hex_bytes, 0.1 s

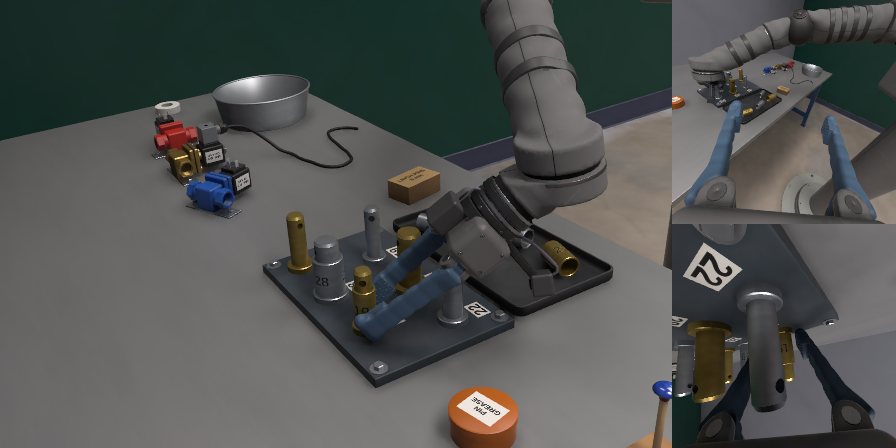R 3 444 661, -77 63 0, 0 0 -100, 36. L 525 238 771, -85 24 46, 48 -1 88, 124. Camera 481, -4 45 89, 100 8 0

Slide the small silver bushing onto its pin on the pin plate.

7C57FB794800800800B63800800800800800800000
